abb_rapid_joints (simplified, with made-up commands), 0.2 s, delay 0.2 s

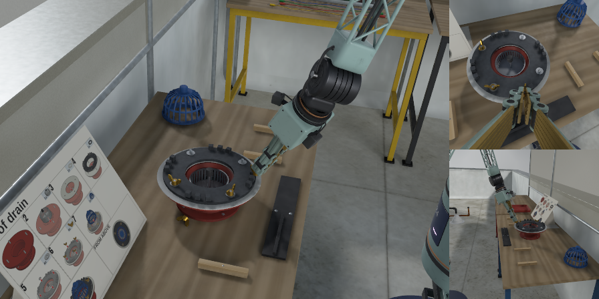R joints -27 27 135 -86 23 -42, 640 160 154, 41 -22 -88, -48 -88 -1, 2. Torso joints 146. Base. Camera 517 1266 931, 16 -82 -55, -97 -23 5
MoveAbsJ [-26.5,26.8,134.6,-86.2,22.5,-41.9], v10, fine, tool0;
g_MoveTo 2.4;
Set_torso [145.8];
Set_base [0.0,0.0,0.0];

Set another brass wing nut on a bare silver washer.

MoveAbsJ [-18.6,25.9,138.0,-112.4,18.3,-32.6], v600, fine, tool0;
g_MoveTo 0.0;
Set_base [0.1,-0.1,0.0];
